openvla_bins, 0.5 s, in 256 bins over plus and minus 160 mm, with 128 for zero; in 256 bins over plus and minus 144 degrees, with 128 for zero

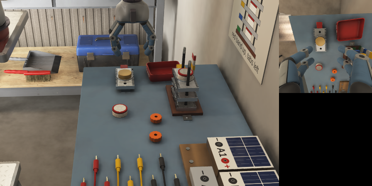R -21 -131 1104, -1 84 54, 100 -3 6, 66, tips 19 -41 146, 18 41 146, -18 41 146, -18 -41 146. Camera 1455, 1 -84 -54

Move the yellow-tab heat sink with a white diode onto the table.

196 117 70 128 128 128 134 128 128 128 128 128 128 128 128 128 128 128 128
